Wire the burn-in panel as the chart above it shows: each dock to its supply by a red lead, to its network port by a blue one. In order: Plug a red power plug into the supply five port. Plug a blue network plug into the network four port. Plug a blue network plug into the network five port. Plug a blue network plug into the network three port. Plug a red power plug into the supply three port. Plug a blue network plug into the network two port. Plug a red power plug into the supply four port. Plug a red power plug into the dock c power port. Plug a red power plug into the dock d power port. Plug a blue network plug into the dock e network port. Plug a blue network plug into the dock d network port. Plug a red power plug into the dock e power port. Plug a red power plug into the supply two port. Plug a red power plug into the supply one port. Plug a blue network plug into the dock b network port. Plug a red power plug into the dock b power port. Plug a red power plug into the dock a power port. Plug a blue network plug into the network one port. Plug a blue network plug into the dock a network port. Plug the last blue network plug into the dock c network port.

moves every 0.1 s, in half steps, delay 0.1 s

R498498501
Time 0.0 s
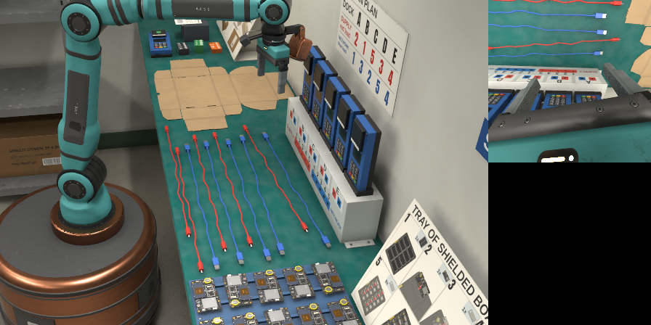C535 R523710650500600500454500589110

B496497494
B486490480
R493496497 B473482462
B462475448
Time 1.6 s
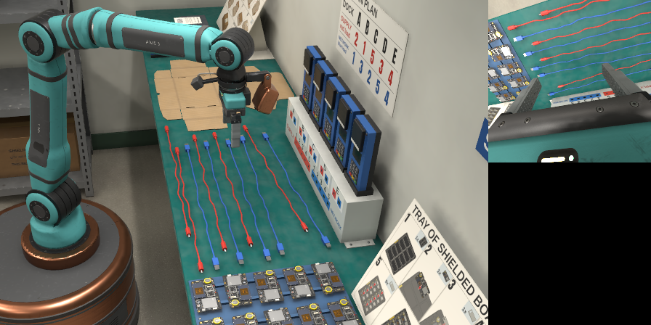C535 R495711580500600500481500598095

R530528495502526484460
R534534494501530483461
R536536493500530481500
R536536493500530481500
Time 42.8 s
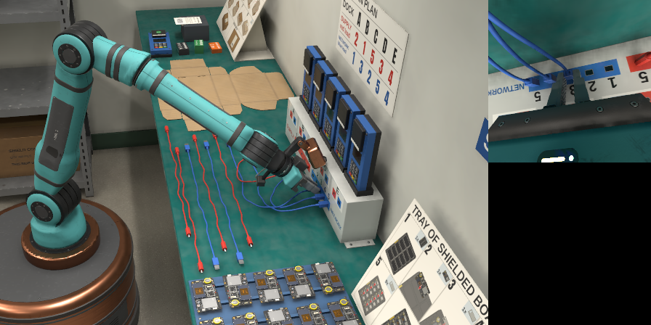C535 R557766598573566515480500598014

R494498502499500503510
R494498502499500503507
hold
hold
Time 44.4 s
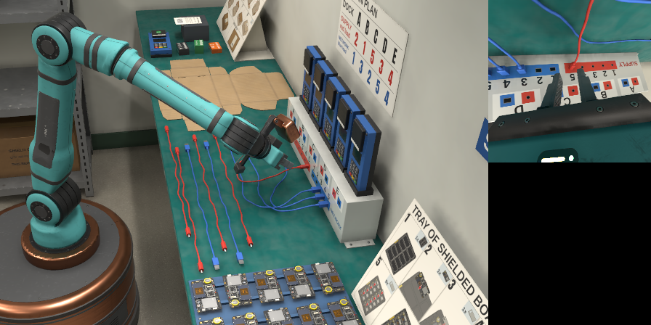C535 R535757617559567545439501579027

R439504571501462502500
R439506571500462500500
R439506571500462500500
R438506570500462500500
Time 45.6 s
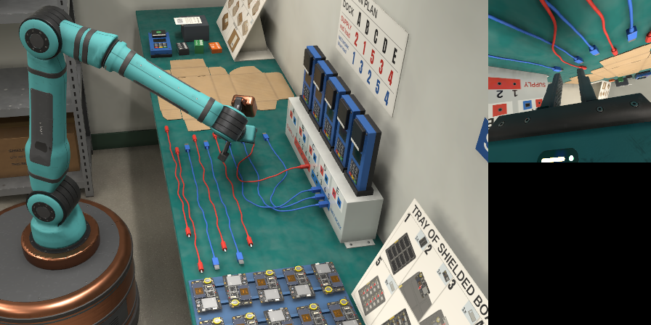C535 R502761655516567572402501521027

R438506570501462502500
R440506568501464502500
R438506570500464500500
R437506568500464500500
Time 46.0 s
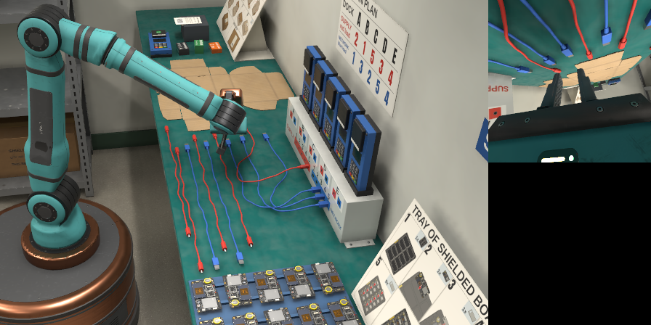C535 R491762668499567574400500498027

R444506561500468500500
R457504547501474502500
R472502530501482502500
R484500515
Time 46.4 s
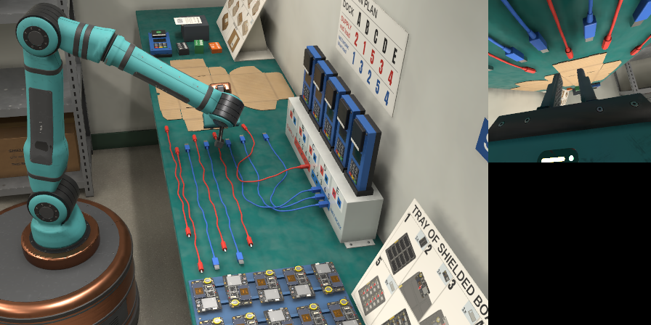C535 R482764678485567573402500480027

hold
hold
hold
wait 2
R499510503
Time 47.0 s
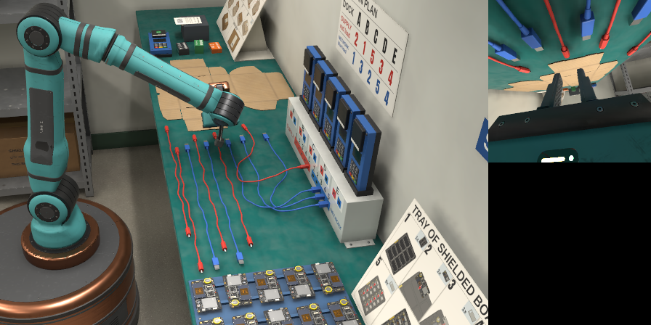C535 R481764679483567572403500477027

R499524506500502500500
R497540507500504500500
R496546508
R496544508
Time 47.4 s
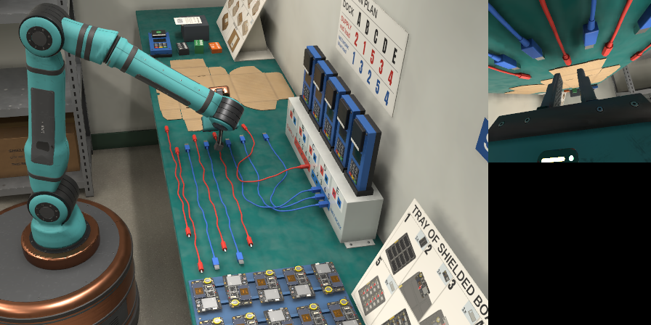C535 R481769680484567573402500478027

R497536507500502500500
R497520502
hold
hold
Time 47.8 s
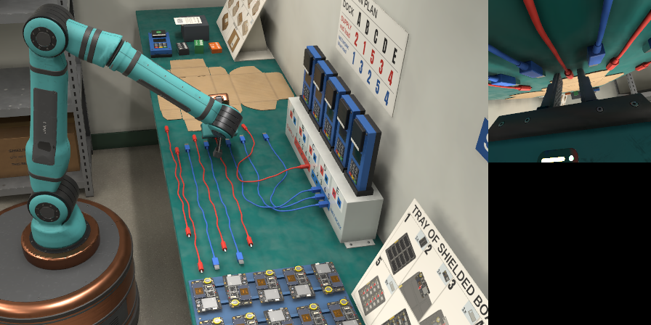C535 R481775681484567573402499479027

hold
R498498501500500500473
hold
hold
hold
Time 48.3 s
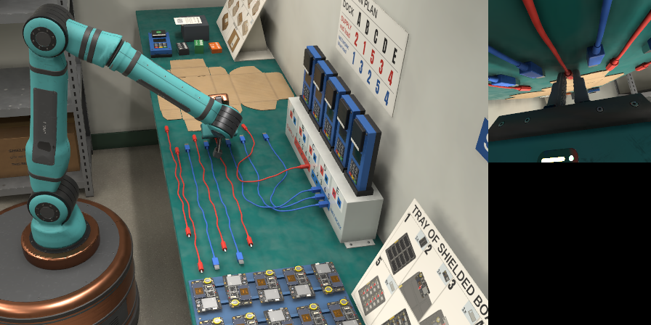C535 R481775681484567573402499479012

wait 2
R500484500499506498500
R505470497499512498500
R515458490500524500500
R529458479502532499500
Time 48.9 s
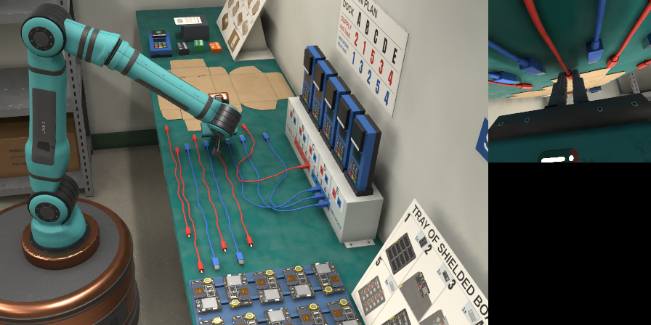C535 R481773681487567573402500483011

R542462470502540499500
R551468464500542500500
R555470464500544500500
R556472461499544498500
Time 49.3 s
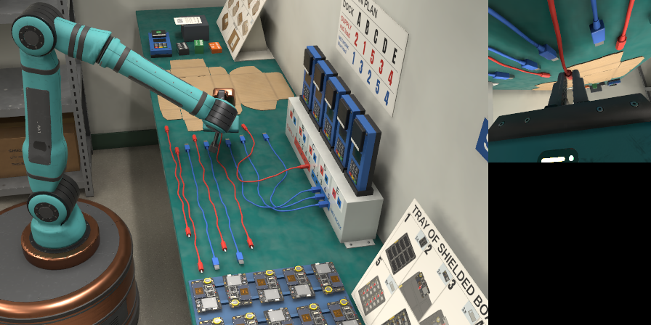C535 R488766676503566575400499505011

R556474461499544498500
R556478461499544498500
R557484460499544498500
R558488457499546498500
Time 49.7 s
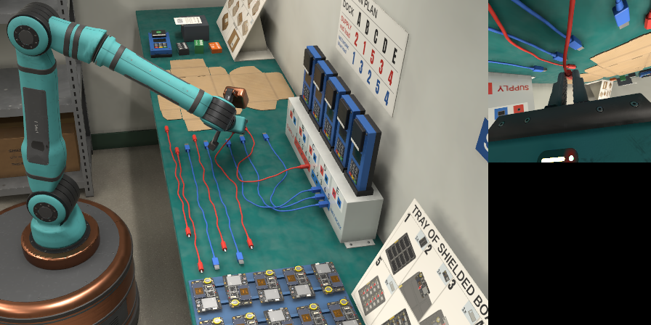C535 R499762669523567571405499532011

R558494457499546498500
R559496459501544497500
R559498459499544498500
R561498458499544498500
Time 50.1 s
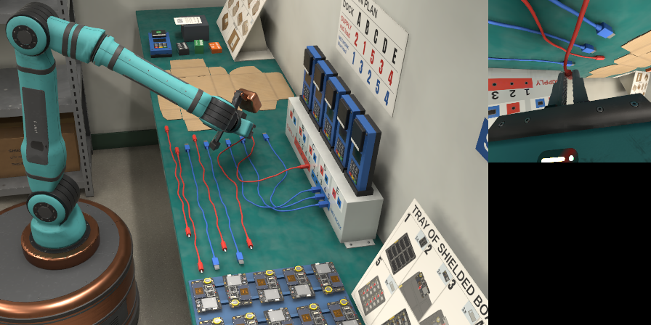C535 R510761661542567562418499557011

R560498456499546498500
R560498456499544498500
R561500455499544498500
R565500453499544498500
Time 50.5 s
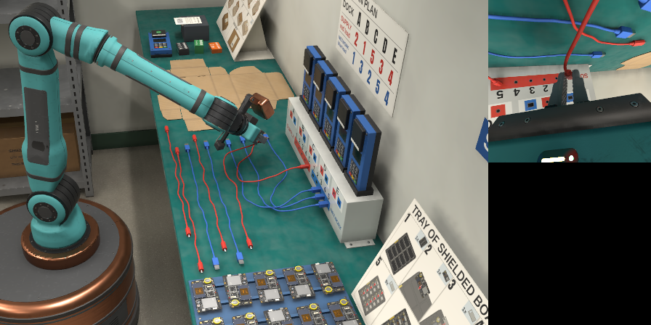C535 R521761653558566548437499578011

R567502453499544498500
R565504457499544498500
R557512470499538498500
R544518483499532498500
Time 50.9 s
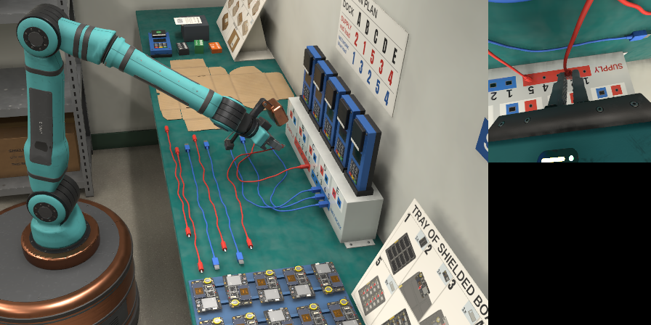C535 R533762644568566530460499592011

R531522496499526498500
R521520503500520500500
R511512502
R504504502
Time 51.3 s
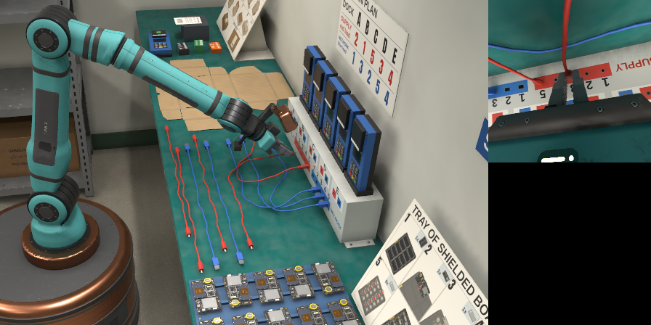C535 R540766642573566517477500597011

hold
hold
hold
R504498502
R509496503
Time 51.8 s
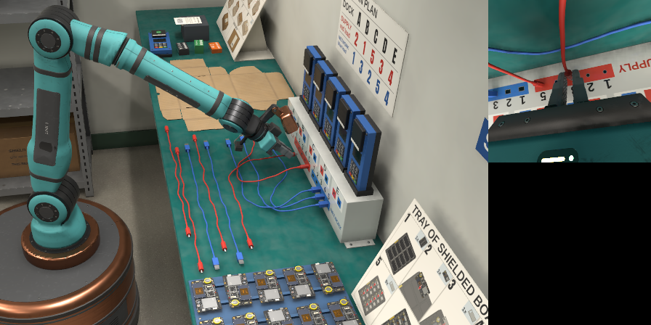C535 R541766642573566516479499598011

R515498505
R518498505
R518498505
R518496505
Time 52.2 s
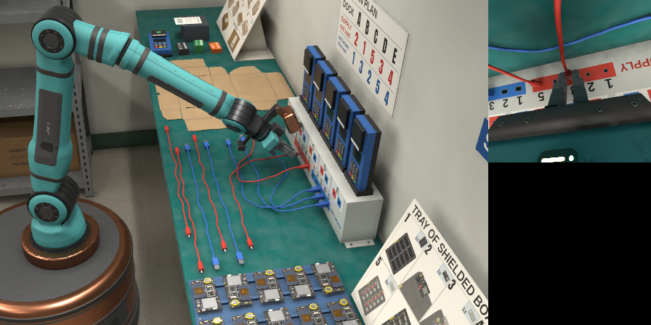C535 R544767643573566516479499598011

R519496507
R522496507499500498500
R519496507
hold
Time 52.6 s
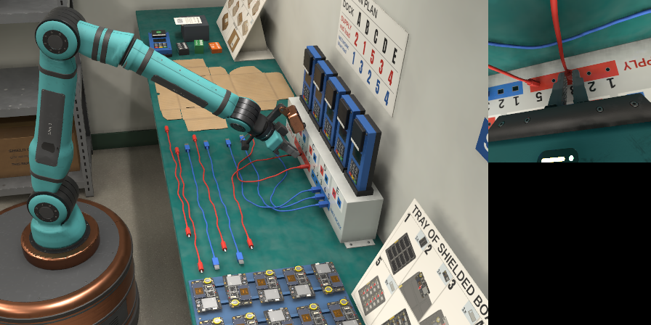C535 R546766643572567516479500598011

hold
R504496502
R501496502
R498496501
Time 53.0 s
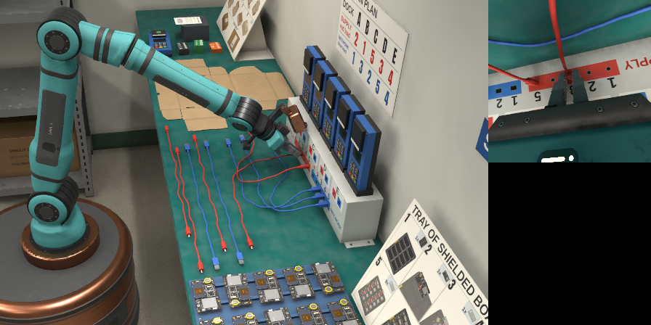C535 R547766643572567516479500598011

R494496502
hold
hold
R494496502500500500510
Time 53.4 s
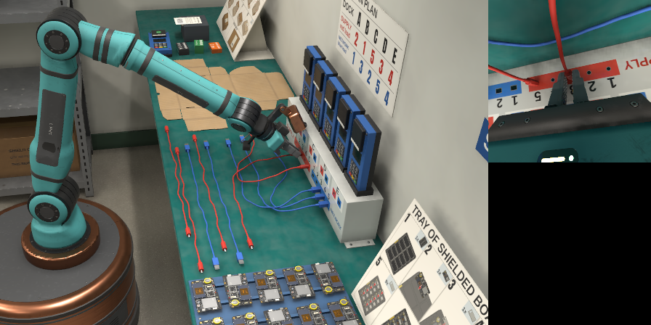C535 R547766643573566515479500598011

hold
R496496501
hold
R498496501
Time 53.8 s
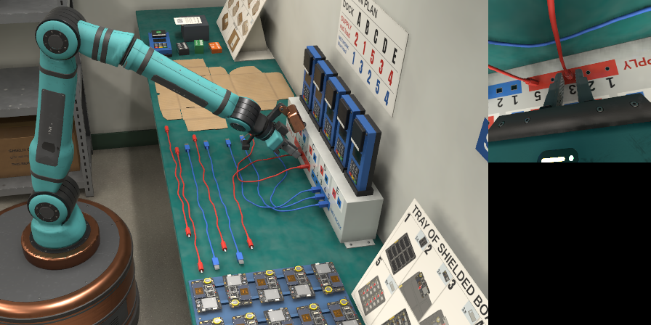C535 R546766643573566515479500598021

R490482499
R481466493500502500506
R471456471500514500500
R466456445500528500500
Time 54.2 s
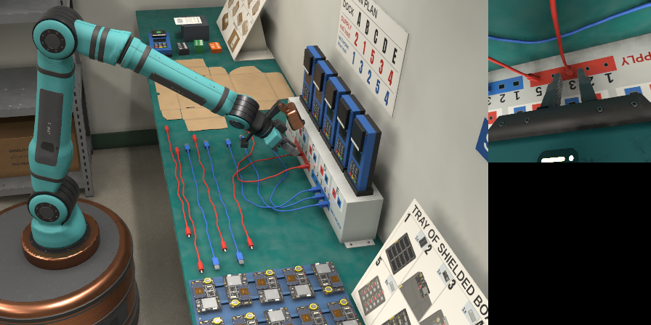C535 R544763642573566515480500598027

R464466428500538500500
R467474421500542500500
R467484417500542500500
R465490410500542500500
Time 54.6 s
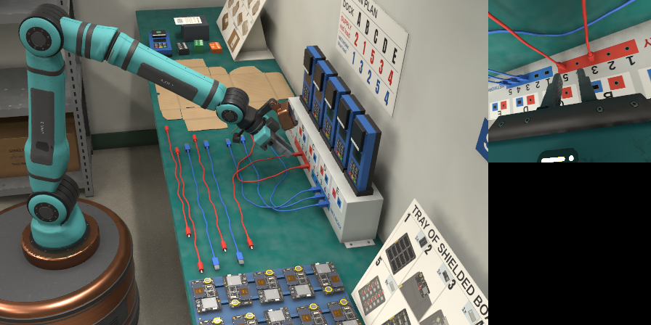C535 R538757630574567498503499600027

R463496407499542498500
R462500405497540499500
R462504405498540501500
R461504404498538501500
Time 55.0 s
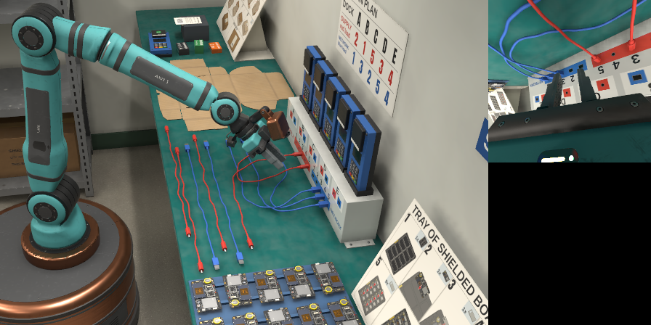C535 R532757613572566479528499596027

R462506405498540501500
R462506405498538501500
R462506405498540501500
R460506407500538500500
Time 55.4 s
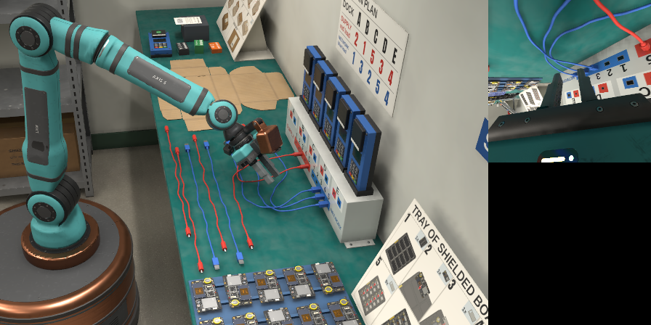C535 R525759595565567463550500587027

R460506407500540500500
R460506407498538501500
R460506407498540501500
R460506407498538501500
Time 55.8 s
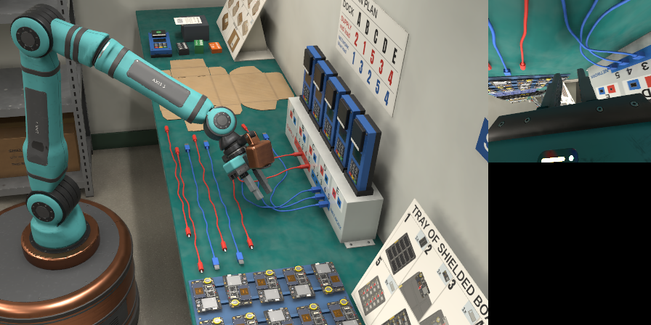C535 R518760578554567449569499572027

R460506407498540501500
R460508407498538501500
R460508407498540501500
R458506408498538501500
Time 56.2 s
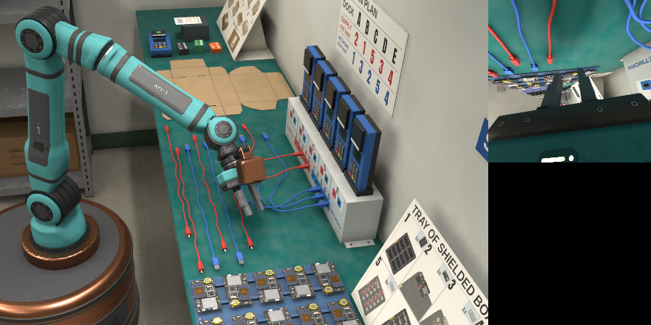C535 R511762561540567438584500554027

R459506409498538501500
R461506411500538500500
R468506425500532500500
R474504443498524501500
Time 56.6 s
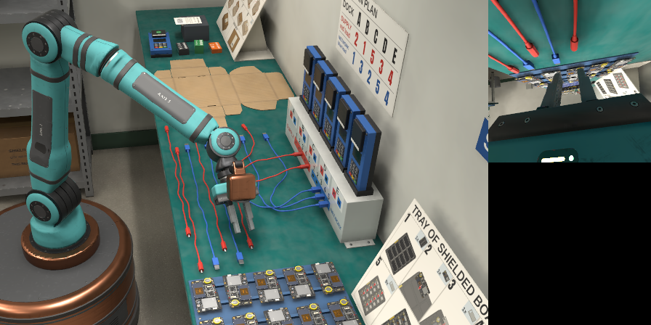C535 R505763544525567430595499532027

R484500468498514501500
hold
hold
hold
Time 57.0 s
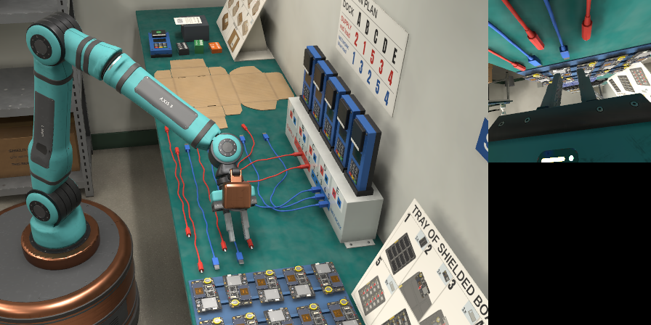C535 R502764538518567428597500524027

R499510498500504500500
R498524494500506500500
R498542489500506500500
R498548489500506500500
R497544492
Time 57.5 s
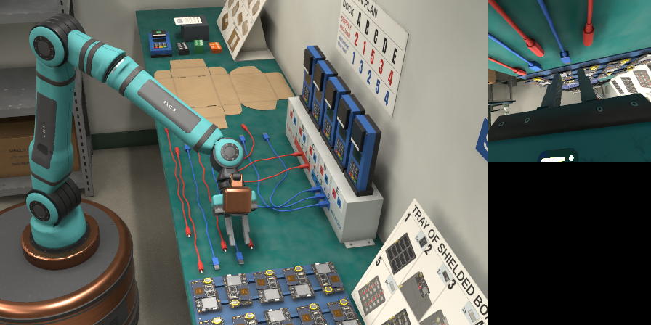C535 R502768537516567427598500522027

R499536496
R499520498
hold
hold
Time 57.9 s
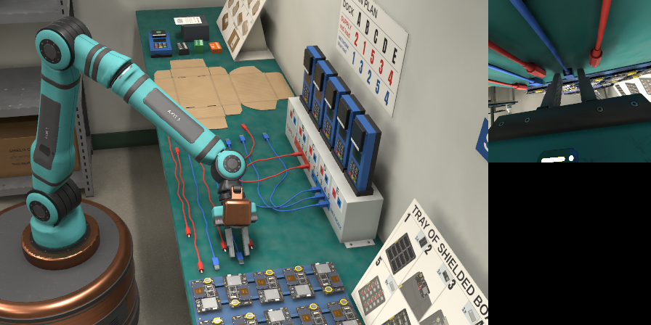C535 R502775536515567427598500520027

hold
R498496501500500500473
hold
hold
hold
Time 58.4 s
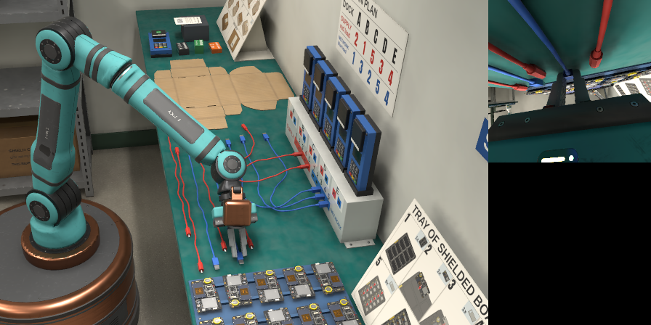C535 R502775536515567427598500520014

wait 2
R499482503500496500500
R503466508500488500500
R512454521500478500500
R521454539499468498500
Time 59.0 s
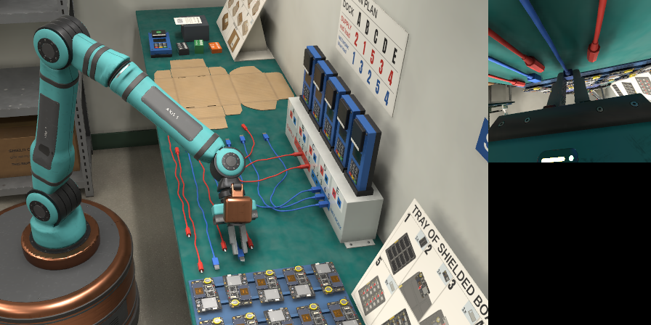C535 R503772537518567428597500524014

R532460556499460498500
R537462564499456498500
R540468567500456500500
R540470567502456499500
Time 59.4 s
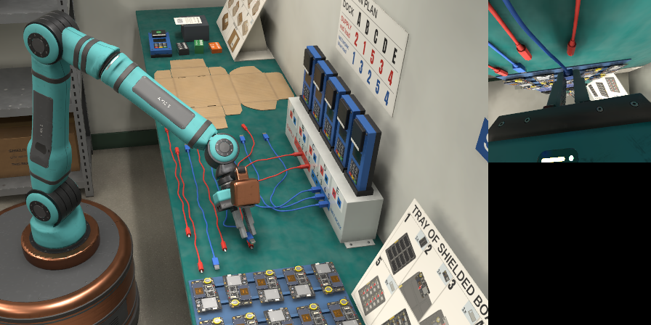C535 R509765546535566434588501547014

R541476569502456499500
R542480571502456499500
R543488572502456499500
R543494572502454499500
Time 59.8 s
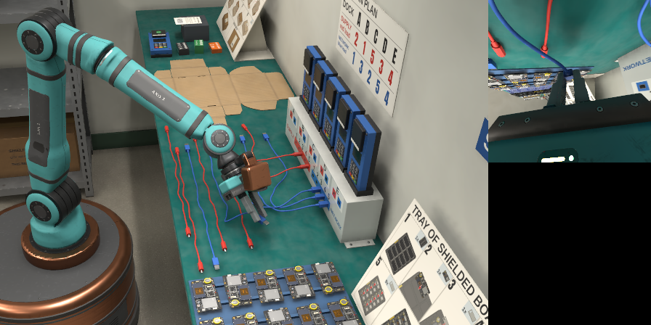C535 R517761559551567446572500569014

R542498575502454499500
R542498575500456500500
R541496573500458500500
R542498571502458499500
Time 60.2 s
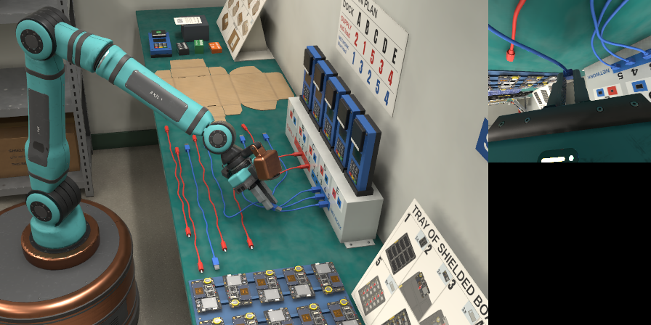C535 R525761572564567462550501587014

R539498570502458499500
R538498568502458499500
R540498572502458499500
R543500577502456499500
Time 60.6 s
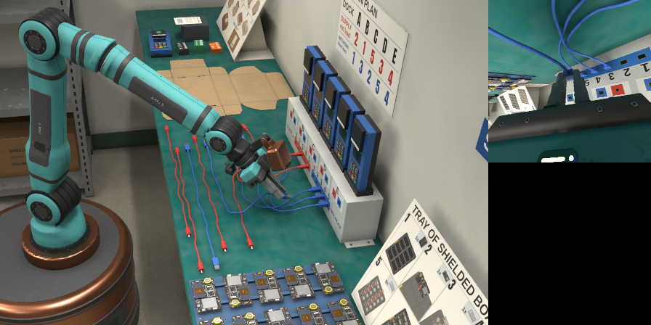C535 R532761584571567480526500596014

R547502582502456499500
R549502585502456499500
R547508575502458499500
R544516560502462499500
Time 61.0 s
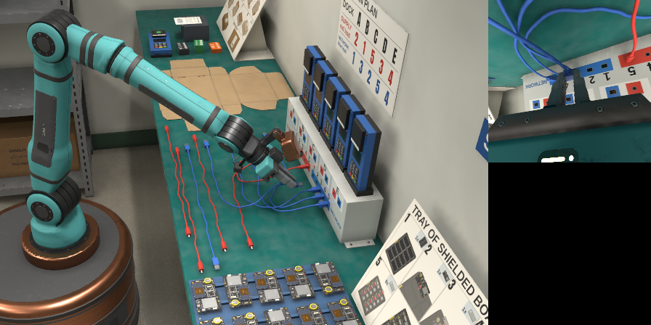C535 R541762599574567500500500600014

R537522538502468499500
R529524522502476499500
R517516511500484500500
hold
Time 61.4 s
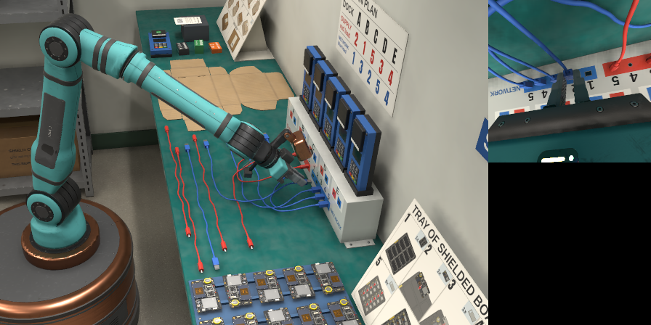C535 R548766605573567514481500598014

R499500503
hold
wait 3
R504496499
R510496501
